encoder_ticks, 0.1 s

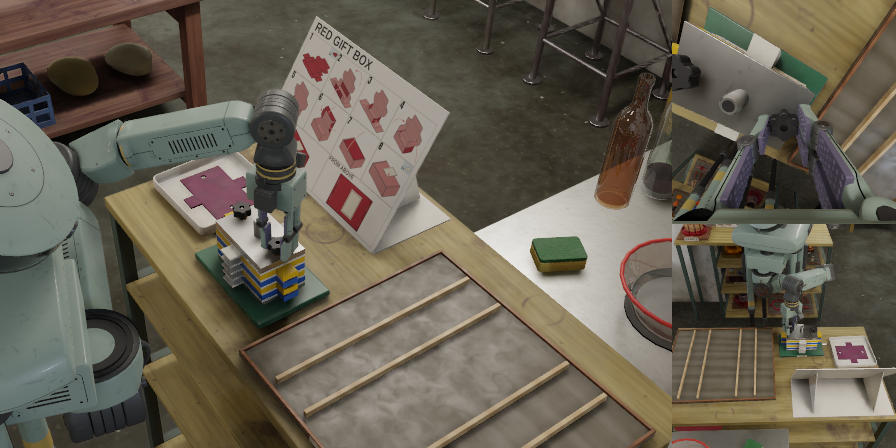R joints -97 110 63 110 61 107 -69, 545 234 129, 0 0 -100, 73 -68 0, 31. Torso joints 557. Base. Camera 275 -860 1126, 24 72 -65, 95 -30 3
947,3299,2760,3296,2741,3263,1260,31,557,0,0,2048

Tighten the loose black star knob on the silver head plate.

952,3289,2756,3296,2746,3271,1552,25,558,0,0,2048
